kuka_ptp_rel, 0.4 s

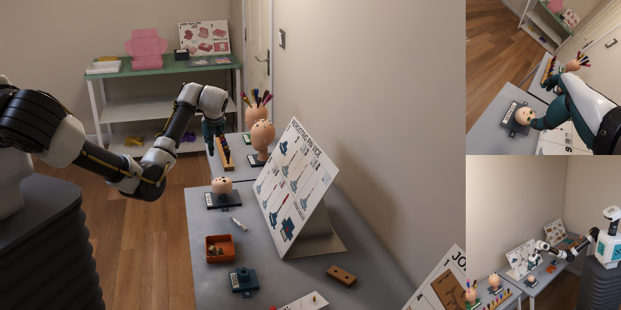R joints 40 7 86 28 -90 -28, 610 -214 214, 6 2 -100, 83 56 6, 76, tips 15 1 124, 24 92 125, 6 93 126, -10 40 66, -22 39 60. Torso joints 414. Base. Camera -492 -878 778, 80 42 -42, 45 -89 -4

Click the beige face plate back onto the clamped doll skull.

END
